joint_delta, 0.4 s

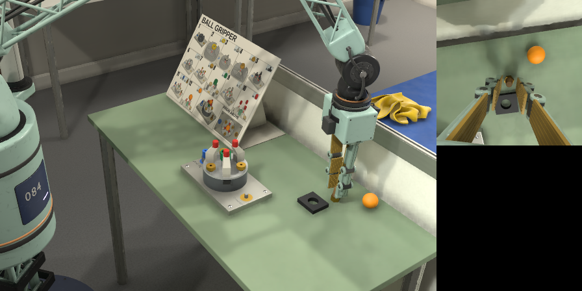R joints -19 56 91 0 34 -15, 841 284 812, 0 0 -100, 56 -83 0, 34. Torso joints 157. Base. Camera 865 -923 1693, -23 80 -55, 96 28 1

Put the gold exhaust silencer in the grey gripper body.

R500507501500489500500 B500500500
